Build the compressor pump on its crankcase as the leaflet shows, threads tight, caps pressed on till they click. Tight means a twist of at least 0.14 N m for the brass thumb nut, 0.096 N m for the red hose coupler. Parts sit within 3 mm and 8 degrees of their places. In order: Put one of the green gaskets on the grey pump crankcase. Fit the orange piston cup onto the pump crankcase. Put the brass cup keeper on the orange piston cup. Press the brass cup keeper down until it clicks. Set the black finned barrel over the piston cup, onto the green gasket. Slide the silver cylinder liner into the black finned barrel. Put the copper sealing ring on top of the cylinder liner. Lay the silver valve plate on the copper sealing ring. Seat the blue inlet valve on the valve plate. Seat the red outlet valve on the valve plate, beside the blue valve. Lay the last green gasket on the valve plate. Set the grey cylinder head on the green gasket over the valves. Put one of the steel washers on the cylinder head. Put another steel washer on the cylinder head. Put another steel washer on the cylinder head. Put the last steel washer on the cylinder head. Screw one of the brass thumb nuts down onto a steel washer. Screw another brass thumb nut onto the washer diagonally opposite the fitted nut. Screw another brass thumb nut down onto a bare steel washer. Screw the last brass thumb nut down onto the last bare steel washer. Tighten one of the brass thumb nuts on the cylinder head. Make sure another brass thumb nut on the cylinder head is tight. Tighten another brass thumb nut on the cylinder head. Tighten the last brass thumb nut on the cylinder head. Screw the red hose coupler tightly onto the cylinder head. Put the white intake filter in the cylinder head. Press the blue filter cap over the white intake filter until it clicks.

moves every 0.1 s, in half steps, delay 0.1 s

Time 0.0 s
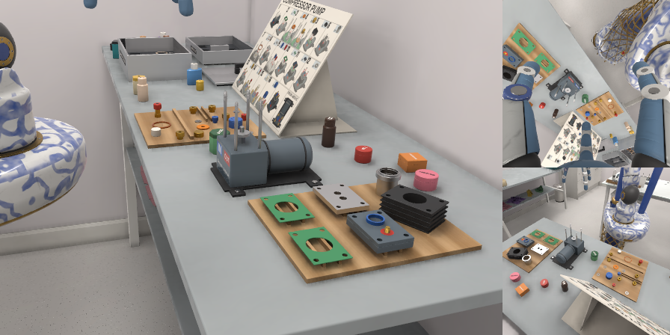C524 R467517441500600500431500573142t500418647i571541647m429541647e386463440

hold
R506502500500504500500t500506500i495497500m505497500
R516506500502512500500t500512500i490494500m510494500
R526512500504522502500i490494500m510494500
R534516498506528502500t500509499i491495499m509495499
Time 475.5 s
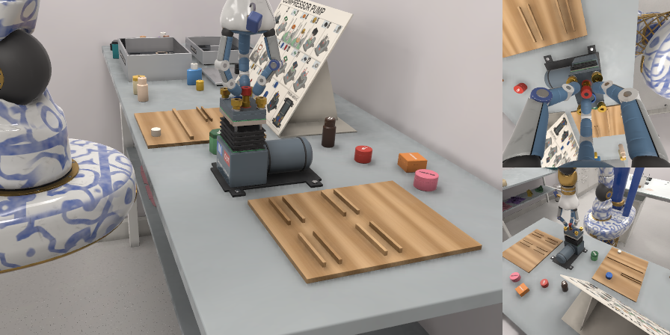C524 R500554464500600499405501533023t500481647i517509647m483510646e429459438

hold
hold
R500500500500506500500t500503500i497498500m502499500
R500500500500510500500t500505500i495497500m504498500
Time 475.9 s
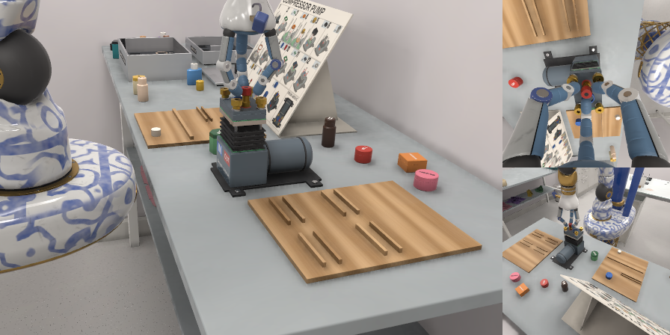C524 R500554464500600499404501528023t500481647i517510647m483510646e429459438

R500498500500516500500t500505500
R500498500500530500500t500505500i495497500m504498500
R500500500502558499500t500501500i499500499m504497500
R500500500502584499500t500504498i494497497m504497498
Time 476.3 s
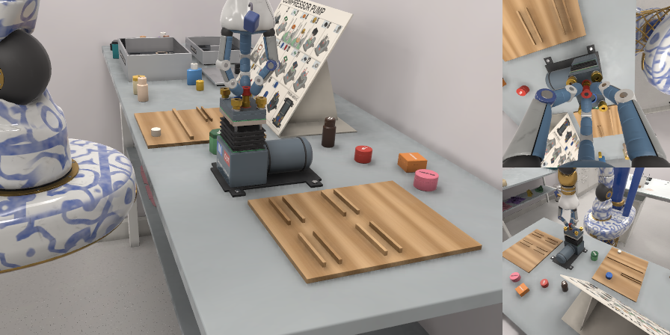C524 R500554464500600499412501547015t500485647i514507648m486509647e429459438

R500500500502596499500t500509495i486493492m511492493
R501500502500600500500t500516492i479489488m518489488
R501500502500600500500t500516491i478489486m519488487
R503498503502600499500m518488488
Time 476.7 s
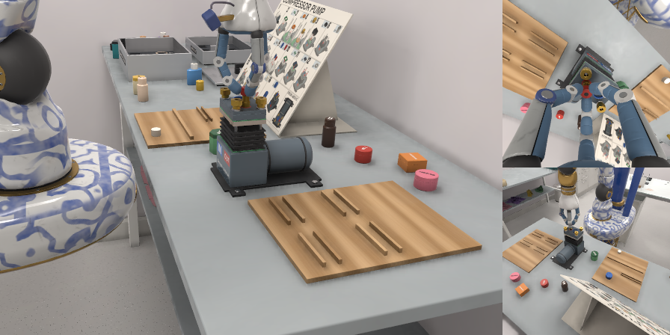C524 R500554464500600499467501594012t500486646i513506647m488508646e429459439

R503498501502600499500
R503498501502598499500m517488488
R503498501502598499500i478491487
R503498501501600497500
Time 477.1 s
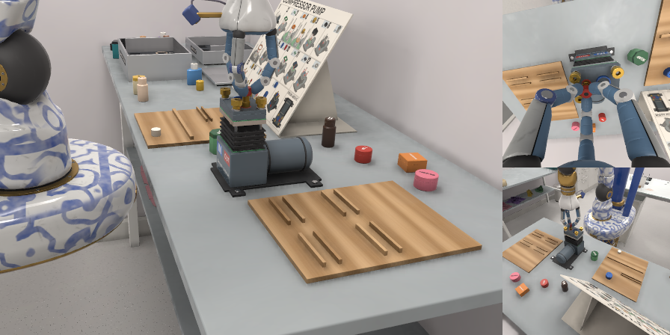C524 R500554464500600499541501591012t500486646i513505647m488508646e430459439

R504498498499600498500
R504498498502596499500
R502498499502580499500
R502498499502564499500i476495487m514486490
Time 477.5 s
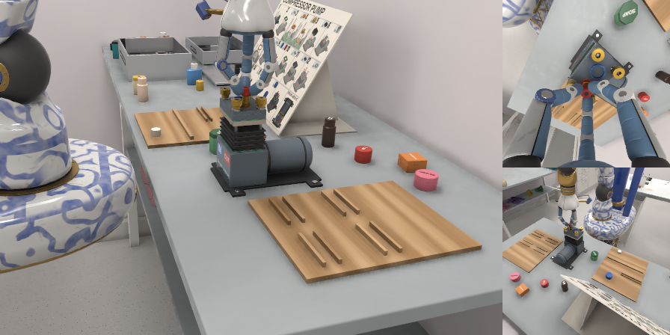C524 R500554464500600499588500547012t500486646i514503647m490508646e429459439

R502498499500558500500
R502498499499552498500i474498487m511483490
R502498499501538497500
R502498499502526499500t501516492i473500487m509481490
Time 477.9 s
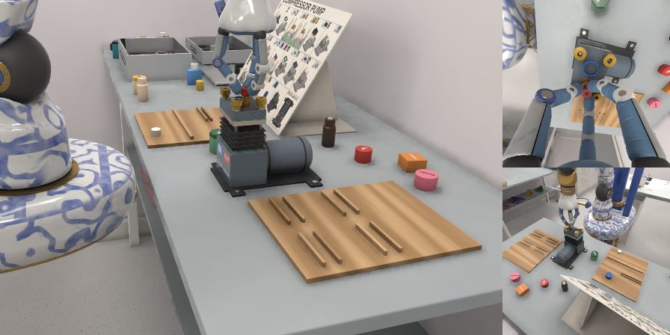C524 R500554464500600499600500504012t500486646i515501646m492510645e429459439

R502498499500520500500
R500500500500492500500t501516492i472501486m509480489
hold
Rt501516492i472501486m509478489
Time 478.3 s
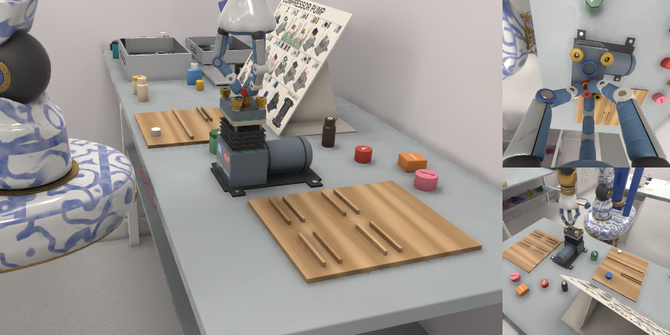C524 R499554464500600499600500497012t500487646i514503646m491510646e429459439

Rt501515492i472501486
Rt501515492m509477488
Rt501509495i484500493m506487494
Rt500501500i498500500m501499500
Rt500499500i501500500m500501500
Rt500499500i501501500m499501500
Rt500498499i501502499m498500499
Rt500498500i501503500m497500500
Rt500492500i506507500m491502501
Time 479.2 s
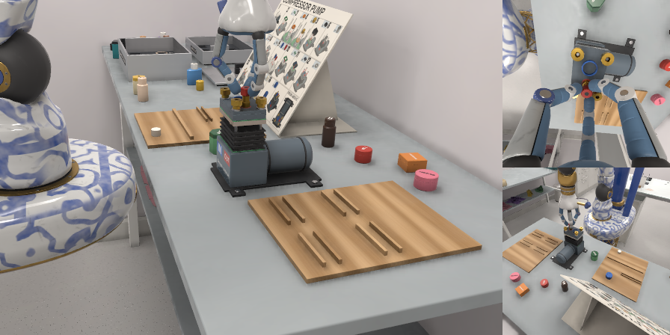C524 R500554464500600499600500497017t500484646i517503647m489512646e429459439

Rt500492500i506509500m491502501
Ri504507500m492501501
Ri501504500
Rm498499500
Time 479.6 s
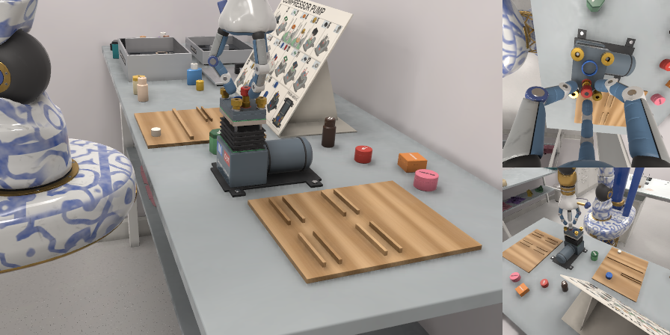C524 R500554464500600499600500497032t500476646i522511647m481513647e429459439

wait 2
Rm499500500
R500490500
R498470501
R486464513500488500500
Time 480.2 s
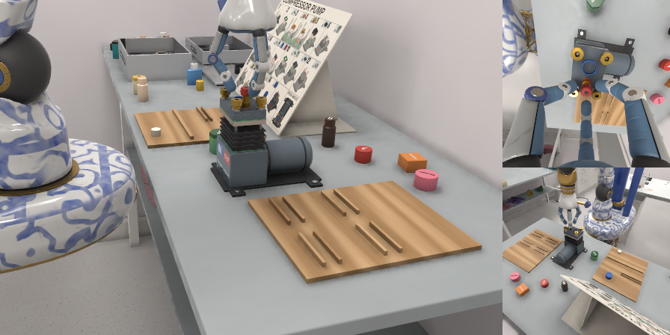C524 R500552464500600499600500497033t500475646i522512647m479512647e429459439

R465472538500462500500
R447486557500440500500
R437502568498430501500
R433518570498428501500
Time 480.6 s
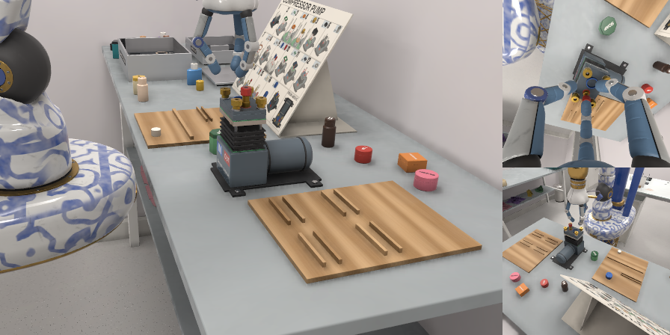C524 R491547473501600499595499530034t500475646i522512647m479512647e422458440

R437534568501432502500
R439544565501436502500
R442552561501438502500
R442556561501438502500
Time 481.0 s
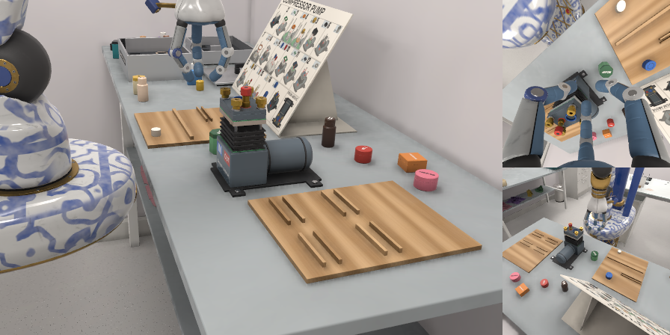C524 R477556488501600499567500574034t500475646i522512647m479512647e419458441

R444556561501438502500
R444554561501440502500
R444554561503440501500
R445554558503442501500
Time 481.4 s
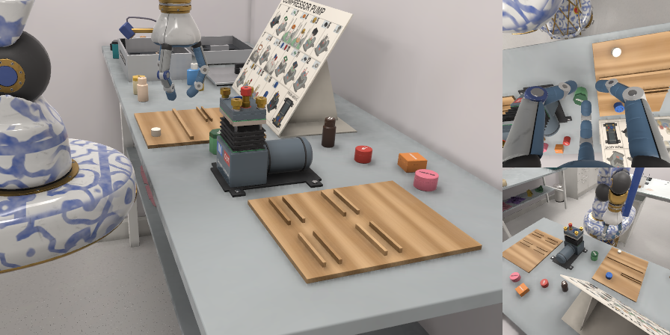C524 R464568502500600499526501597034t500475646i522512647m479512647e426459445

R450550554500446500500
R457542546500454500500
R467532535503466501500
R479520523503478501500
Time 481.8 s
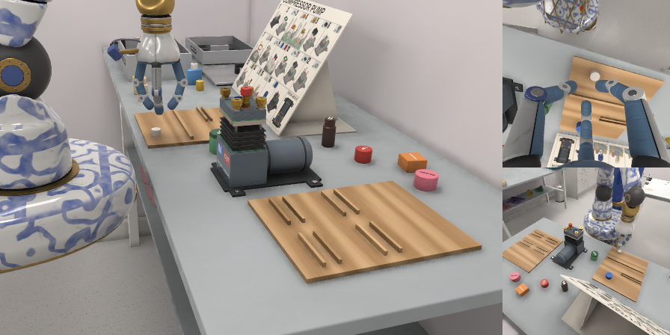C524 R453579512500600499487501599034t500475646i522512647m479512647e435462453

hold
hold
hold
R500500500500500500500
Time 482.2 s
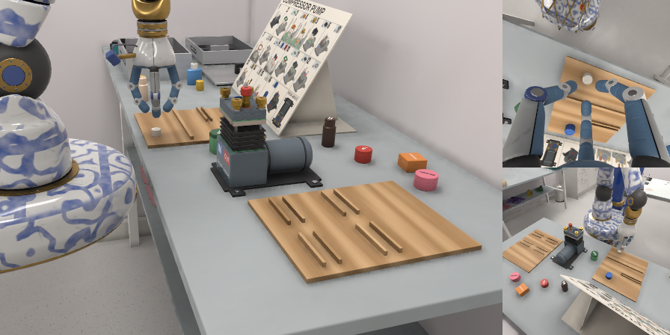C524 R451580514500600500481500598034t500475646i522512647m479512647e438463455

R498506501
R496518500
R497530497
R497536497
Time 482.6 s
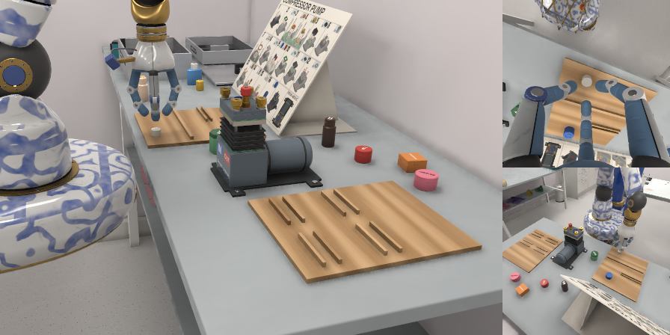C524 R451583514500600499481501598034t500475646i522512647m479512647e439464457

R497536499
R500532500
R500522500
hold
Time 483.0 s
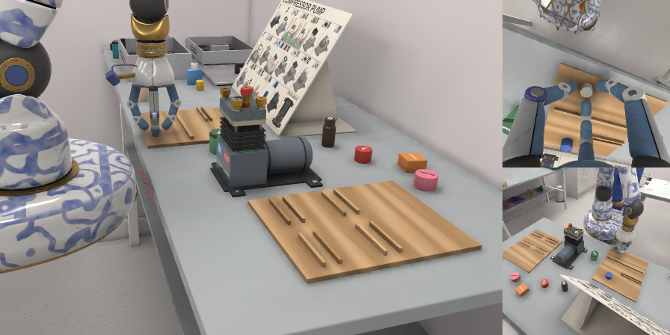C524 R450591514500600499481501598034t500475646i522512647m479512647e443466461

hold
hold
R500500500
Rt500504501i495498500m505497500
hold
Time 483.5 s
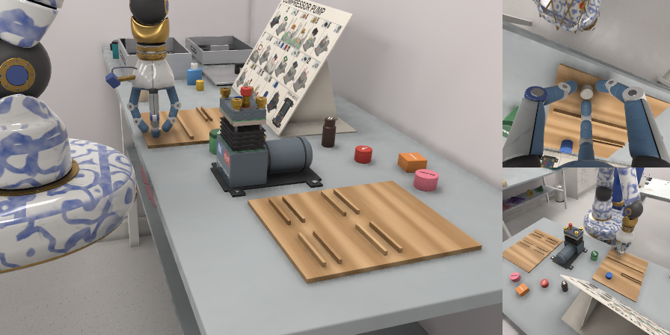C524 R450591514500600500481501598034t500475646i522512647m479512647e443467462

Rt500504500i495498500
Rt500506500i495497500m505497500
Rt500506500i496497500m505497500
Ri496497500m505497500
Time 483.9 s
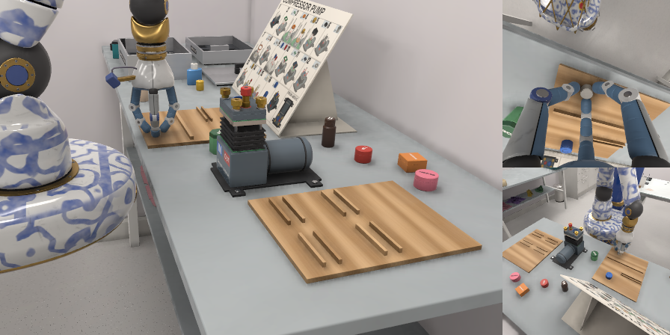C524 R450591514500600500481501598021t500482647i516510647m484509647e443467462

Rt500506500i499499500m501499500
Rt500503498i495497497m505497497
Rt500506496i491495495m509495495
Rt500507496i489494494m511493494
Rt500508496m510494494
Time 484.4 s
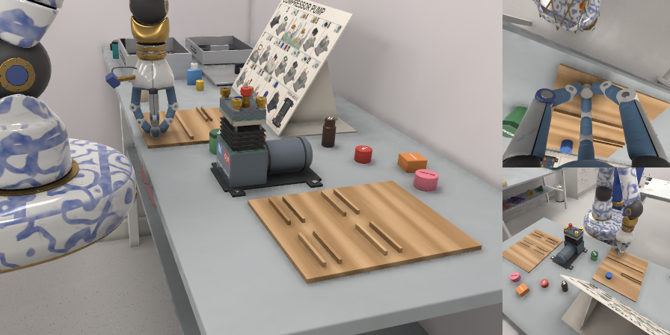C524 R450591514500600500481500598017t500484647i515509647m486508647e443467462

hold
Rm510495495
hold
hold
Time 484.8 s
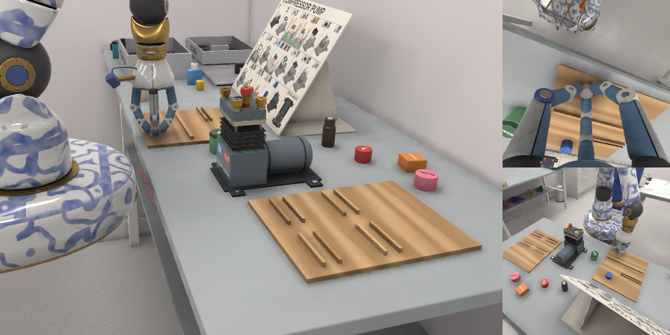C524 R450591514500600500481501598016t500485646i514508646m486508646e443467462

R500480500
R501458497
R511442486500508500500
R526434475500518500500
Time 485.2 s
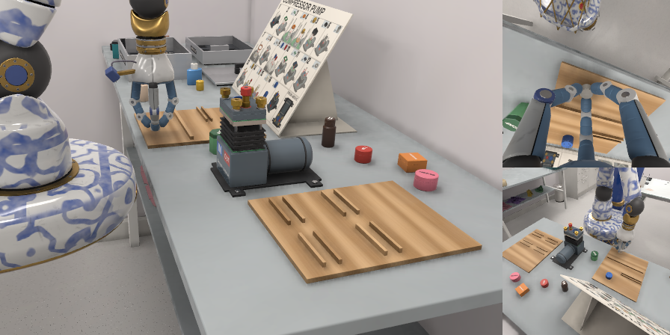C524 R450587514500600500481500598016t500485646i514508646m486508646e441465459

R542434461500528500500
R552440450500536500500
R557442446498540501500
R558442445498540501500
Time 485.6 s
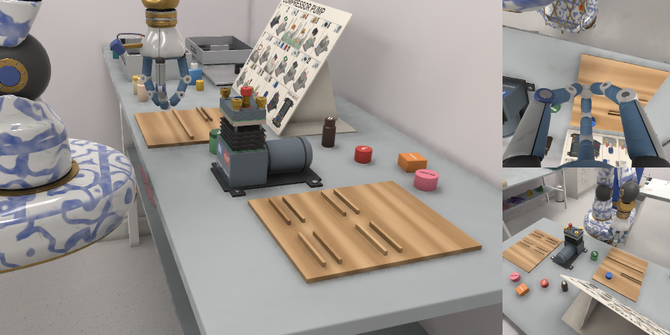C524 R459573506501600500501500600016t500485646i514508646m486508646e430460448

R559444447500540500500
R558444445500540500500
R558444445497540499500
R558446445497540499500
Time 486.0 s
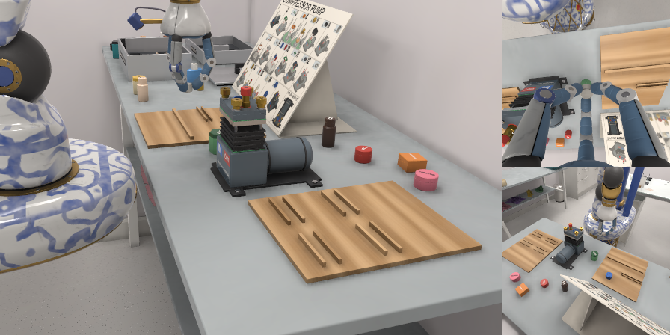C524 R472560494500600501532500595016t500485646i514508646m486508646e422458443

R561456441498544501500
R566468437500546500500
R565484440499544498500
R557494446497540499500
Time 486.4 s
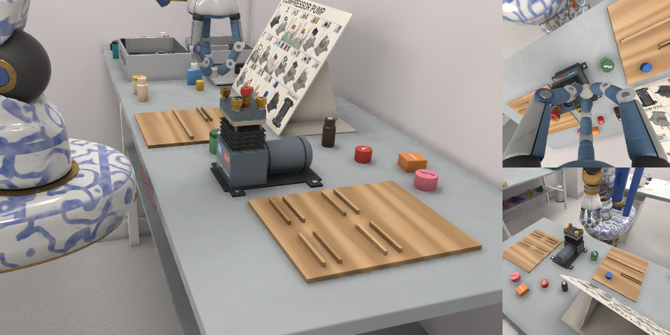C524 R486550481500600500561500579016t500485646i514508646m486508646e421458441

R545498460497530499500
R531500473499520498500
R515500484499512498500
hold
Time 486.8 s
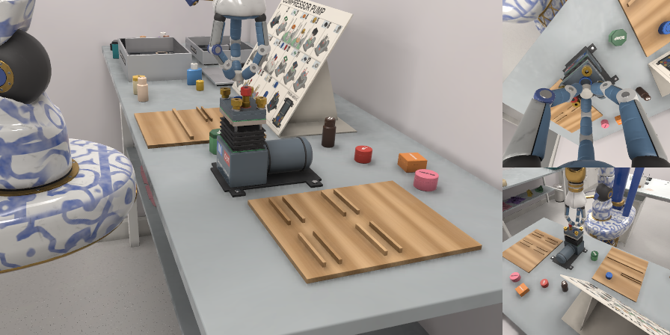C524 R496549472500600500578500562016t500485646i514508646m486508646e427459440

hold
hold
hold
R501514502502500505500
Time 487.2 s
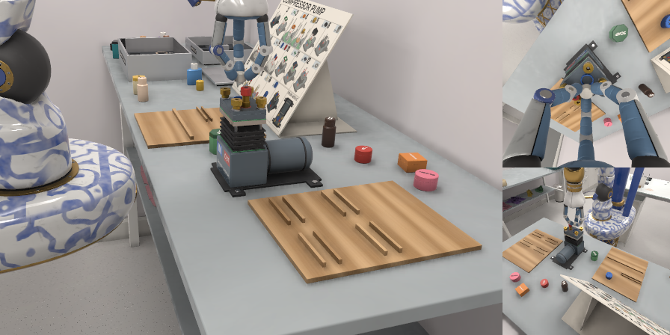C524 R497549471500600499580500561016t500485646i514508646m486508646e427459440

R501526502506500513500
R502530499506500513500
R502526499505500511500
R500516500
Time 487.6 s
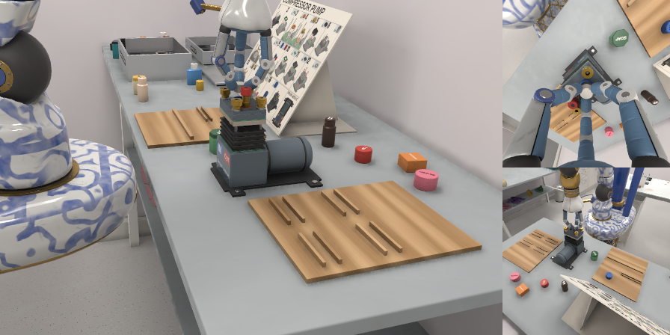C524 R497555472492600503579505561016t500485646i514508646m486508646e432459440

R500508500t500507497i489496495m510495495
R499504498
R500504500
R502502499
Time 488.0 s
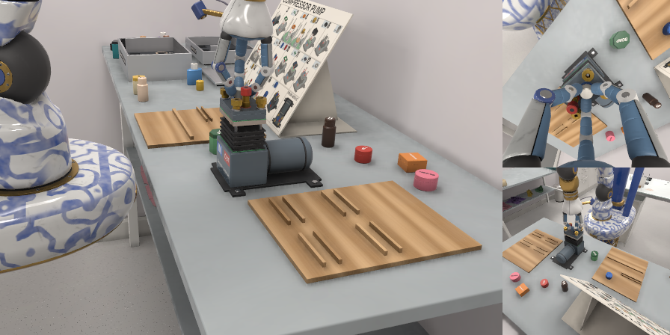C524 R497556472491600503579505561016t500485646i514508646m486508646e434460440

R502500499
R504500498
R504500498
R500500500498500496500
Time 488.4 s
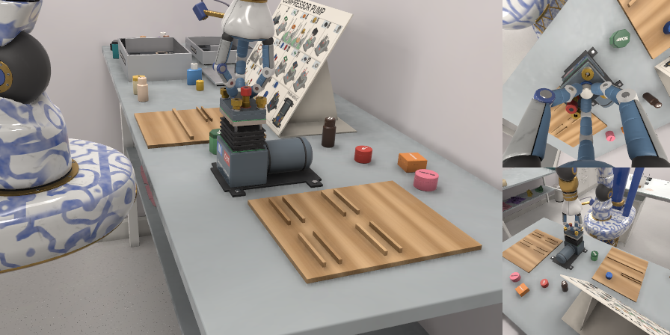C524 R497557472491600503579505561016t500485646i514509646m486508646e435460440

R498500501498500490500
R496500502496500486500
R496500502494500487500
R496504502
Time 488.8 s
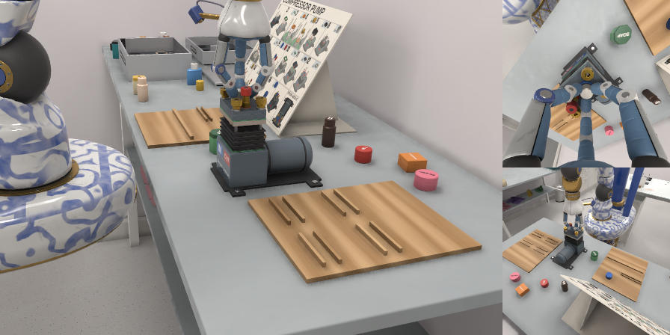C524 R497557472498600501580501561016t500485646i514509646m486508646e432459440

R496506502
hold
hold
hold
hold
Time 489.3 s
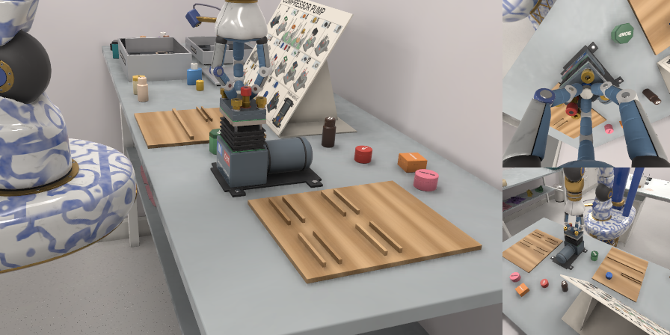C524 R497558472500600500580500561016t500485646i514509646m486508647e430459440

Rt500503499i495497498m506498498
Rt500499500i499500500m501500500
Ri501500500m499500500
Rt500498500i501501500m499501500
Rt500498499i502501499m498501499
Rt500497500i503502500
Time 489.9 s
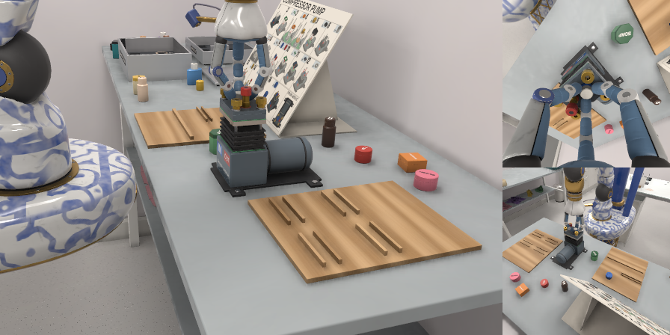C524 R497558472500600500580500561019t500483647i515510647m484509647e430459440

Rt500492500i507504500m493504500
Rt500489500i509505500m491506500
Rt500491500i508504500m492505500
Ri505502500
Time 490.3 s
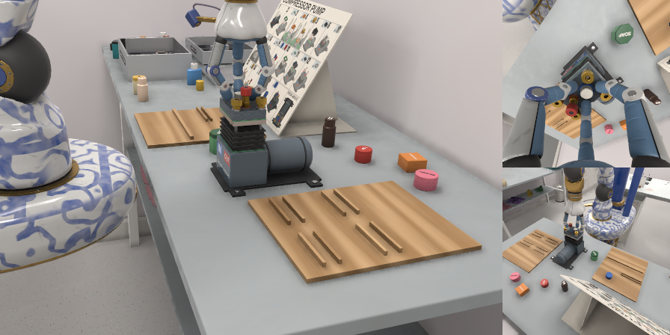C524 R497558472500600500580500561032t500476646i520513647m479512647e430459440

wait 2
Rt500499500
hold
R500488500
R498466501
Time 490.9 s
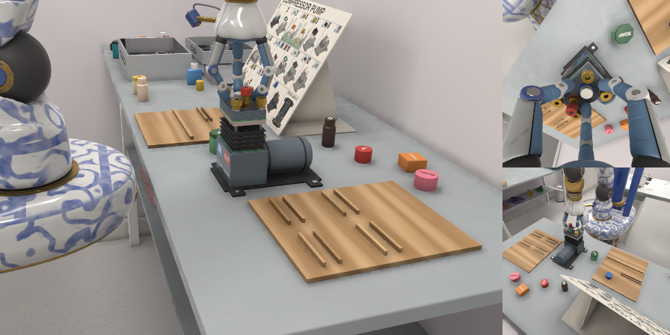C524 R497558472500600500580500561043t500470646i525515647m474515646e430459440

R482462519500490500500
R457474546500476500500
R446494571500464500500
R451512586500458500500
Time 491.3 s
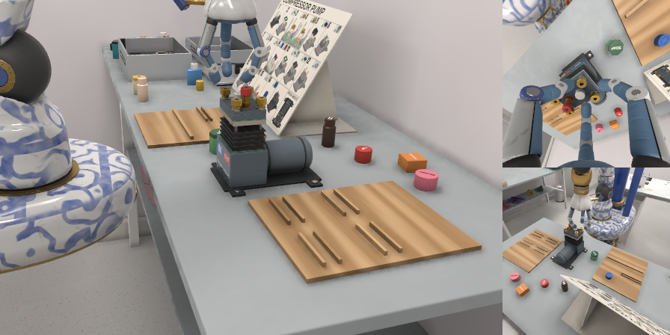C524 R490551479500600500571500570043t500470646i525515647m474515646e425458441

R471530590500460500500
R495544590501464502500
R511552592501464502500
R517554591502466499500e591530536
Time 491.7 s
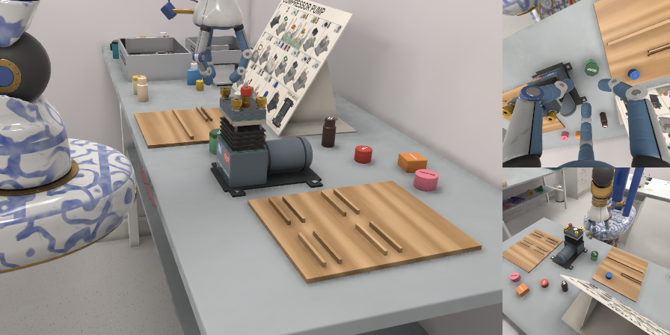C524 R485559498500600499547501588043t500470646i525515647m474515646e432460445

R516556589502466499500e586538540
R518556588502466499500
R518554588502468499500
R518550582502470499500
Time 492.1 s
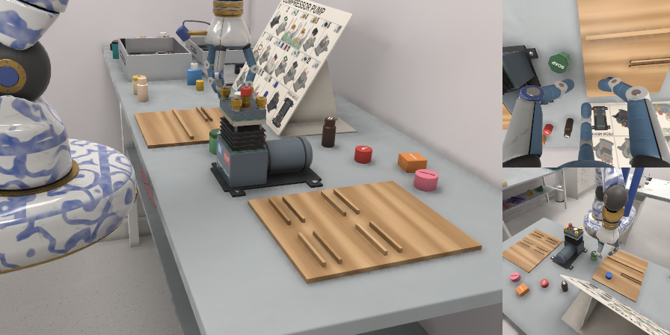C524 R489571518500600499523501597043t500470646i525515647m474515646e451468455

R515544568502474499500
R512532550502482499500
R509518529502488499500
R503508512
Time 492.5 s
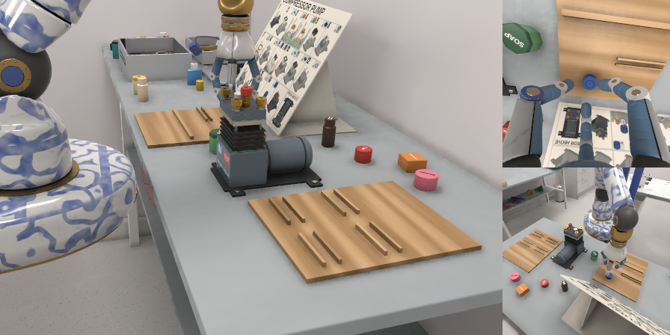C524 R491579531499600499507501600043t500470646i525515647m474515646e462478466

hold
hold
hold
R503512501
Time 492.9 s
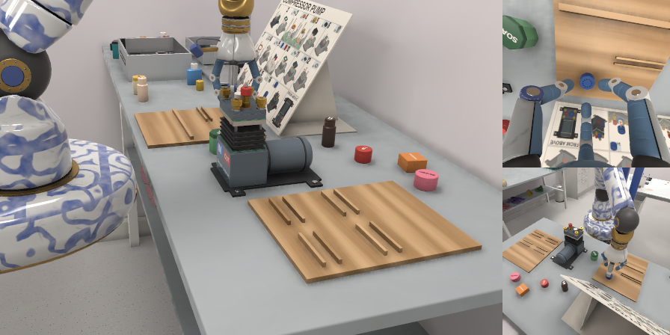C524 R491580533500600500504500600043t500470646i525515647m474515646e463479467

R504526505
R504536505
R503538501
R500534500
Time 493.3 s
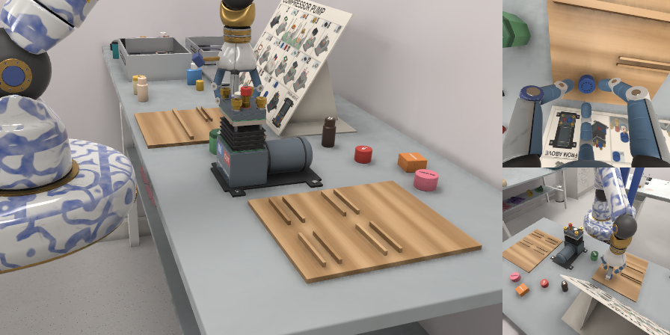C524 R492586534500600500504500600043t500470646i525515647m474515646e464482468

R500526500
R500514500502500499500
R499504498
hold
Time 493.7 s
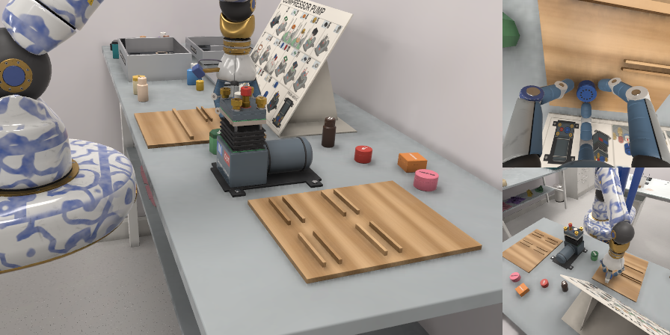C524 R492591534500600500504500600043t500470646i525515647m474515646e466484470

R500500500
Rt500502500i498498500m502499500
Rt500504500i496497500m504498500
Rt500504500
Rt500504500i496498500m504498500
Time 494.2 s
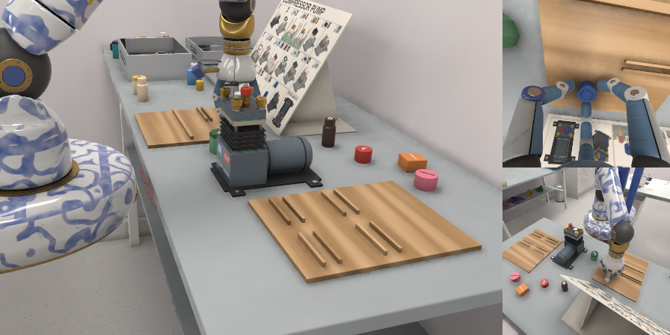C524 R492591534500600500504500600038t500473646i523513647m476514646e466484470

Rt500504500i495498500m504498500
Rt500504500i495498500m504498500
Rt500504500i495498500m504498500
Rt500504500i500500499m499500500
